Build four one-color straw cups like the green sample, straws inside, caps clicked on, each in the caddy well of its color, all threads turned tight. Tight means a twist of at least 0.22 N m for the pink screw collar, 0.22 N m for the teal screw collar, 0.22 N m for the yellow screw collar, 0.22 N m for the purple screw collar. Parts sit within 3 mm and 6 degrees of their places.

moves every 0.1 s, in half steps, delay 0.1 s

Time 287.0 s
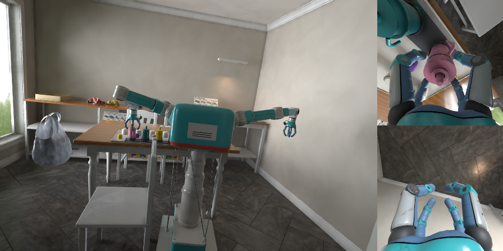C511 R735580680500600500532501595031t500478623i522500623m500522623r478500623e678531636 L397600667500600500523500403070t500542623i542500622m500458622r458500623e392525597

L500498500500420500500
L499498498500402500500
L499498498502396499500
L500496500502394499500e500502500
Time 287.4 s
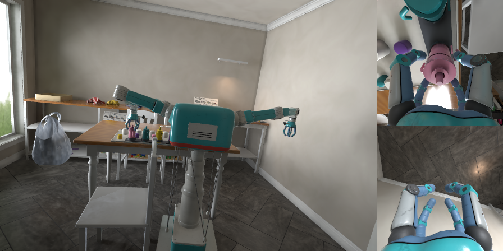C511 R735580680500600500532501595031t500478623i522500623m500522623r478500623e678531636 L397600667500600500577500436071t500542623i542500622m500458622r458500623e392525598

L499496498500394500500
L499498498500394500500
L502498499502394499500e500502500
L500498500502394499500
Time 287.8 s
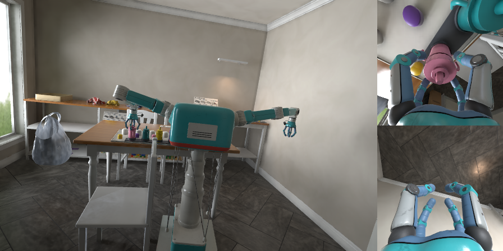C511 R735580680500600499532501595031t500478623i522500623m500522623r478500623e678531636 L397600667500600500598500521071t500542623i542500622m500458622r458500623e392525597

L499498498500394500500
L499498498500394500500
L500496500502394499500e500502500
L500496500502394499500
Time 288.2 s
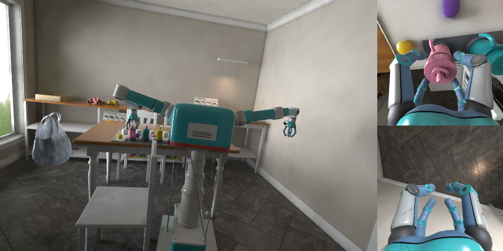C511 R735580680500600499532501595031t500478623i522500623m500522623r478500623e678531636 L397600667499600500561500579071t500542623i542500622m500458622r458500623e392524598

L500498500500394500500
L502498499499396498500e500500500
L500496500502396499500
L499496498500394500500
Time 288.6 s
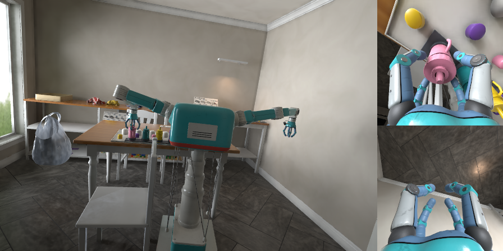C511 R735580680500600499532501595031t500478623i522500623m500522623r478500623e678531636 L397599667500600500476500597071t500542623i542500622m500458622r458500623e392524598

L499498498500394500500e500500500
L500498500500394500500
L500496500500394500500
L500496500502394499500
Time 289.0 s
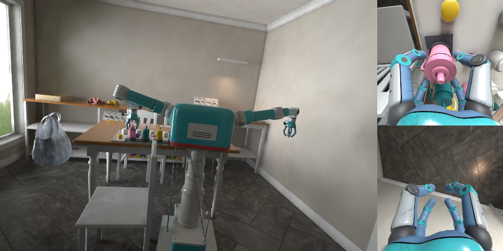C511 R735580680500600499532501595031t500478623i522500623m500522623r478500623e678531636 L397599667500600500419500558071t500542623i542500622m500458622r458500623e392524598

L500498500502394499500e499502498
L499498498500394500500
L499498498500398500500
L502498499500404500500
